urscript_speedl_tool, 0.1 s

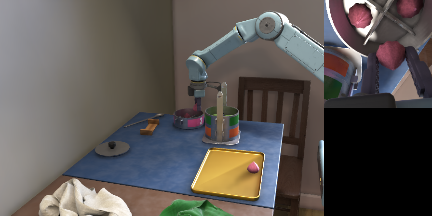R 135 486 1437, 0 100 0, -10 0 100, 35. Camera 566, -1 32 95, 100 4 0

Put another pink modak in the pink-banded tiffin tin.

speedl(in_tool([0.006, 0.001, 0.026, 0.00, 0.00, 0.00]), a=5)
rq_move(134)
